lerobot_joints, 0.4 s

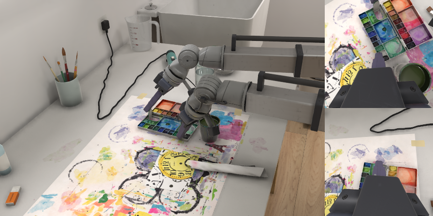R joints -11 182 182 5 -53 13, 939 12 44, 58 18 -79, 0 -97 -22, 0. L joints -3 103 135 13 -64 -27, 791 88 25, 43 -22 -87, -44 -90 0, 0. Torso joints 495. Camera 448 901 706, 37 -75 -55, -91 -40 -7
{"right_j1.pos": -10.5, "right_j2.pos": 181.8, "right_j3.pos": 181.9, "right_j4.pos": 5.1, "right_j5.pos": -52.8, "right_j6.pos": 13.2, "right_grip.pos": 0, "left_j1.pos": -2.7, "left_j2.pos": 103.2, "left_j3.pos": 135.3, "left_j4.pos": 12.8, "left_j5.pos": -63.7, "left_j6.pos": -26.6, "left_grip.pos": 0, "t1.pos": 495.3}

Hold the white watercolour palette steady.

{"right_j1.pos": -10.8, "right_j2.pos": 178.8, "right_j3.pos": 178.8, "right_j4.pos": 4.7, "right_j5.pos": -54.0, "right_j6.pos": 13.7, "right_grip.pos": 0, "left_j1.pos": -2.8, "left_j2.pos": 104.2, "left_j3.pos": 136.3, "left_j4.pos": 12.5, "left_j5.pos": -64.1, "left_j6.pos": -26.5, "left_grip.pos": 0, "t1.pos": 494.7}
